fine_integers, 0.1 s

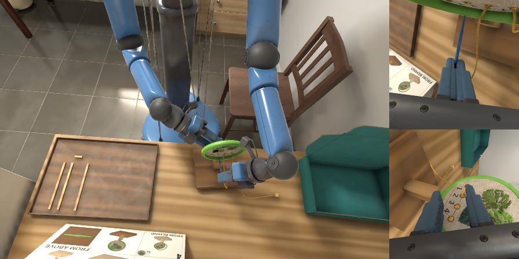R 511 36 165, 48 75 -45, 4 50 87, 36. L 631 36 162, -16 -49 -86, 7 86 -50, 3. Base. Camera 786 -133 857, -44 14 -89, 19 98 6
51135,3610,16504,3914,23483,13454,3596,63098,3588,16156,-1653,-28978,7716,327,0,0,0

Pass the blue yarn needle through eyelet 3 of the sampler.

51718,3836,16369,4009,23440,13413,1796,62450,3431,16122,-1885,-28933,7560,0,1,10,3
